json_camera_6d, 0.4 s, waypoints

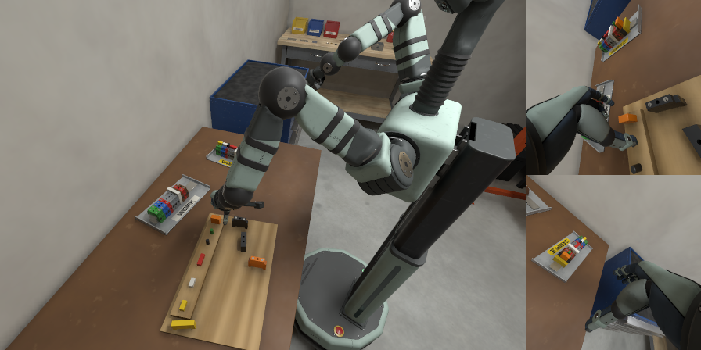R 129 -271 956, -5 74 68, -82 -42 40, 81, tips 13 -10 103, 18 89 104, 3 89 105, -11 90 102. L -131 120 784, -19 75 63, 35 65 -67, 44, tips 13 -1 105, 12 -78 105, 6 -36 62, -8 -34 55. Base. Camera 718, 5 -74 -68
{"right": {"position": [0.129, -0.271, 0.956], "rotation": [-0.576, 0.532, -0.621, -0.816, -0.420, 0.398], "gripper": 0.081, "thumb": [0.013, -0.010, 0.103], "index": [0.018, 0.089, 0.104], "middle": [0.003, 0.089, 0.105], "ring": [-0.011, 0.090, 0.102]}, "left": {"position": [-0.131, 0.120, 0.784], "rotation": [0.917, -0.094, 0.388, 0.351, 0.650, -0.673], "gripper": 0.044, "thumb": [0.013, -0.001, 0.105], "index": [0.012, -0.078, 0.105], "middle": [0.006, -0.036, 0.062], "ring": [-0.008, -0.034, 0.055]}, "base": [0.000, 0.000, 0.000]}

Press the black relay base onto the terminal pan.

{"right": {"position": [0.129, -0.271, 0.956], "rotation": [-0.576, 0.532, -0.620, -0.816, -0.420, 0.398], "gripper": 0.081, "thumb": [0.013, -0.010, 0.103], "index": [0.018, 0.089, 0.104], "middle": [0.003, 0.089, 0.105], "ring": [-0.011, 0.090, 0.102]}, "left": {"position": [-0.064, 0.174, 0.757], "rotation": [0.966, 0.149, 0.211, 0.058, 0.670, -0.740], "gripper": 0.044, "thumb": [0.013, -0.001, 0.105], "index": [0.012, -0.078, 0.105], "middle": [0.006, -0.036, 0.062], "ring": [-0.008, -0.033, 0.056]}, "base": [0.000, 0.000, 0.000]}
